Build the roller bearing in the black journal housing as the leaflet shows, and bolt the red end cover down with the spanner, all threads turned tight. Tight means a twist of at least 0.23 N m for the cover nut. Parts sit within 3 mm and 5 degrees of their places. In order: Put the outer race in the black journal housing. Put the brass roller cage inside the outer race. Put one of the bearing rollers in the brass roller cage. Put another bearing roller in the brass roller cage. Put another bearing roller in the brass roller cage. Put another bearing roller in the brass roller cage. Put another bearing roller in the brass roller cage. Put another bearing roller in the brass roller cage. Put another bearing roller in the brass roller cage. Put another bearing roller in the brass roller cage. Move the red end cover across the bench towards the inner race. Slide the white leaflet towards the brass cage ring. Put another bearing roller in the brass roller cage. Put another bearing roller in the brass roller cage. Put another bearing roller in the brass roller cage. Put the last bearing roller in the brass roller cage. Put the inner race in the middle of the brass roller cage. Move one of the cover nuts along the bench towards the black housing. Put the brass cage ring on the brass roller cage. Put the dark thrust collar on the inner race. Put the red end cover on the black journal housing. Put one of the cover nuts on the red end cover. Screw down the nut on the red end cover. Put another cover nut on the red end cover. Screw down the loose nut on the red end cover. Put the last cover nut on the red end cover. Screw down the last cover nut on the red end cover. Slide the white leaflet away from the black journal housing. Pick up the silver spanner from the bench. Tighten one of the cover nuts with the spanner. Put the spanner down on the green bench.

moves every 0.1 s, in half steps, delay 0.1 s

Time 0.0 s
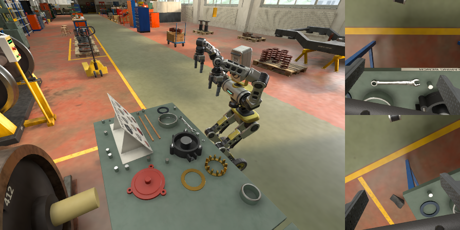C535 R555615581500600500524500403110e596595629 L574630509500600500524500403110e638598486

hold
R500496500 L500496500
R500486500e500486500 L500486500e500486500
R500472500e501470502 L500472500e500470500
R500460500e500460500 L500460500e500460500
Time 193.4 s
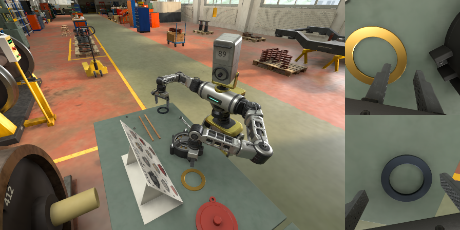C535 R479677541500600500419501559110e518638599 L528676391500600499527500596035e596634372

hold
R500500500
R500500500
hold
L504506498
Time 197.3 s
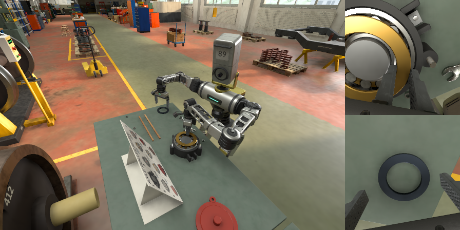C535 R479677541500600499419501558110e518638599 L525672447501600501528499596020e566628387

L500498500
hold
hold
L500500500498500501500
L501504502
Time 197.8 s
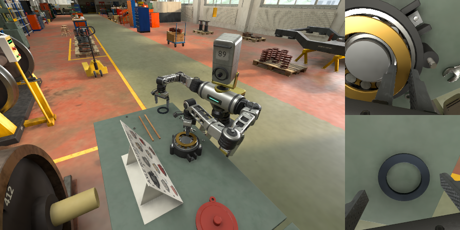C535 R479677541500600499419501558110e518638599 L525672447500600500528499596020e566628387

L501506502496500502500
L500508500
L500508500
L500510500
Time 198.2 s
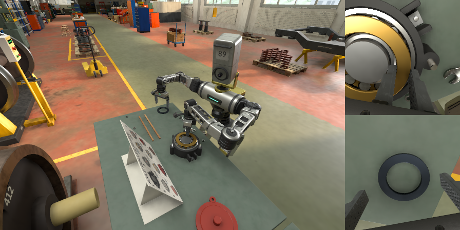C535 R479677541500600499419501558110e518638599 L525674447500600499528501596020e565628388

L500510500
L500508500
L500504500
hold
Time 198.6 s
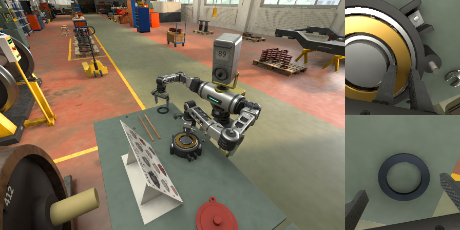C535 R479677541500600499419501558110e518638599 L525677447500600499528501596020e565630388

hold
R502506504 L500500500500500500510
R504514507 L501500502500500500504
R507532510501500502500 L497500495498498501500
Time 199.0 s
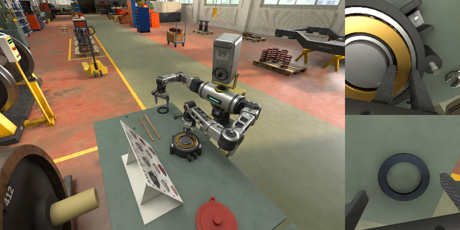C535 R479678542500600499419501558110e519638600 L526677448500600500528500596027e565630388

R507546510 L498498496
R506552508 L500488500
R504550503e510506502 L500474500
R500536500 L501462497
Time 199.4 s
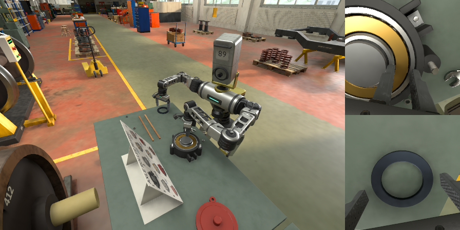C535 R480688543500600500419500558110e523639601 L525675447500600500527500596024e565628388

R497518499 L503458492500496500500
R500508500 L506472472500482500500
R500502500500500500487 L512488449500468500532
L517494419500448500500
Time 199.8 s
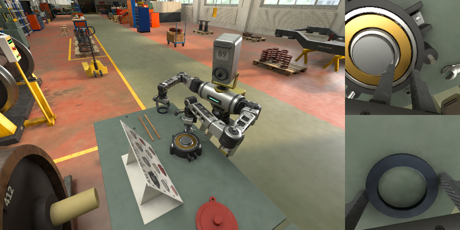C535 R480692543500600500419500558110e523639601 L526668443499600500518501598024e570625384

L523496396500432500500
L526496383500426500500
L527494381499424498500
L527494381499424498500
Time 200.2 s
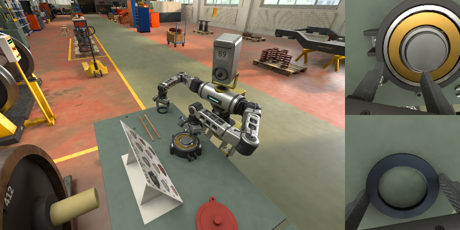C535 R480692543500600500419500558104e523639601 L531667420499600500467500595056e589625374

R500498500 L527494381500424500500
R500490500 L527494381500424500500
R500476500 L527494381500424500500
R499446498 L527494381499424498500
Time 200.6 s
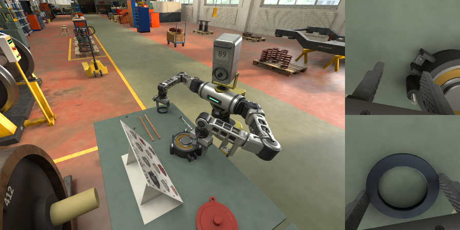C535 R480691543500600500419500558104e523639601 L537665393500600500420500560056e606626370

R501418497 L528496380499424498500e546492499
R504408491e478476496 L527496381498424501500
R508414480e467458492 L526494379498424501500
R518440452502498499500e452456486 L526494379500424500500
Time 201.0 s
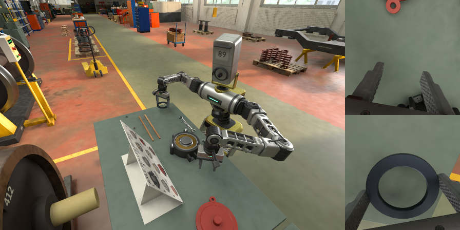C535 R481674542499600500419500559104e519634600 L544664367500600500400500505056e615625369

R527468421502496499500e430470473 L527494381499424498500
R536488399500496500500e410476452 L525494382497424499500
R541498387500496500500 L525494382498424501500
R543498382500494500500 L523494387498428501500
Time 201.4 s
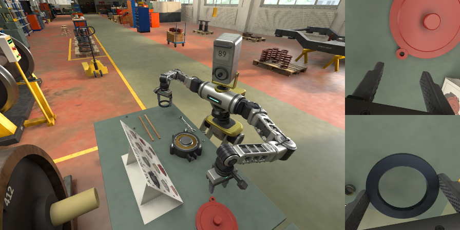C535 R487668524499600501417499556104e500627590 L550663340500600501414501448056e613623369

R544498381497494499500 L520496398498436501500
R544500381497494499500 L513496428497454499500
R544500381499494498500e419462364 L506496459497474499500
R544498381499496498500e437464355 L502498481500488500500
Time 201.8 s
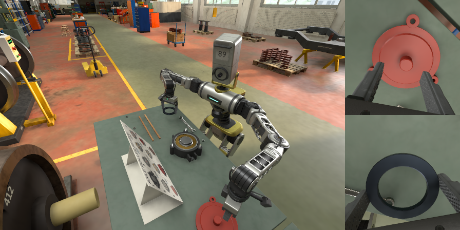C535 R497668498500600501415499552104e479619563 L554662321500600501443501418056e605621370

R542498380498496501500e455472355
R542500380498494501500e474476352
R544500379498494501500e488482358 L498500501
R544498379498494501500e505486360
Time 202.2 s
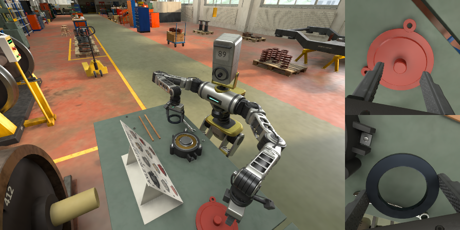C535 R507668472500600501413499549104e472614530 L554662320500600501446501416056e604621370

R544498379497494499500e518490369
R542498380497496499500e529492377
R538498386498496501500
R530500408498496501500
